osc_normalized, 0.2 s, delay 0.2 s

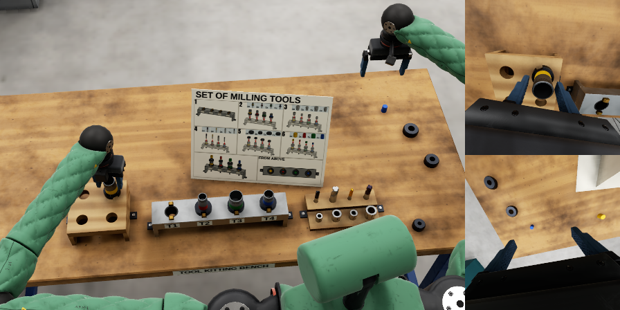R 851 -250 1061, 0 0 -100, 0 100 0, 110. L 577 584 926, 0 0 -100, -14 -99 0, 53. Base. Camera -387 272 2426, 57 -3 -82, -5 -100 0

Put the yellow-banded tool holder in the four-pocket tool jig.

[0.000, 0.000, 0.000, 0.000, 0.000, 0.000, -1.00, -0.001, 0.001, -0.004, -0.005, -0.012, 0.000, 0.77, 0.000, 0.000, 0.000]
